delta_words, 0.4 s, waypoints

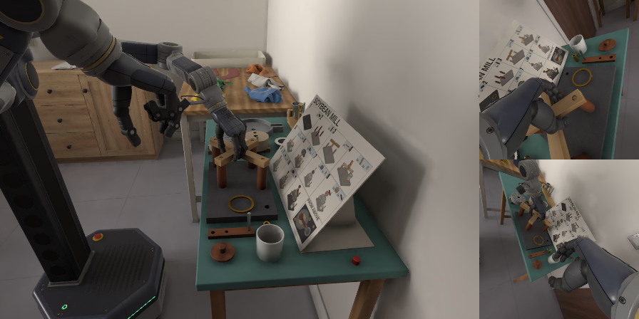R -148 201 428, 0 100 0, 70 0 71, 40, tips 15 19 125, 24 74 126, 6 75 126, -10 40 66, -21 39 59. L -31 435 772, 2 100 2, -76 0 65, 40, tips 15 -20 124, 24 -74 125, 7 -74 125, -10 -41 62, -22 -40 56. Base. Camera 1301, 0 51 86, 100 1 0

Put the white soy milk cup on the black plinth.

R right 15 down 16 away 4 cw 3 open 32t500480500i500520500m500520500r500500499l500500500 L left 1 up 23 away 1 tipaway 0 open 1t500500500i500500500m500500500r500500503l500500502 B500500500
